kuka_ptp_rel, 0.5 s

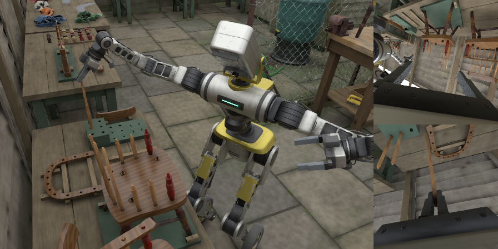R joints 132 104 -92 96 70 -93 16, 337 -643 451, 53 -33 -78, 52 85 0, 9. L joints 130 122 -94 122 148 -84 -48, 254 328 474, 38 -86 -34, 91 41 0, 110. Torso joints 313. Base. Camera 1049 451 1089, -67 -47 -58, -59 81 3

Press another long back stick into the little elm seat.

R: PTP_REL {A1 -1.58, A2 -18.36, A3 -1.79, A4 2.40, A5 3.59, A6 -4.90, A7 21.07}
R: GRIP(0.0)
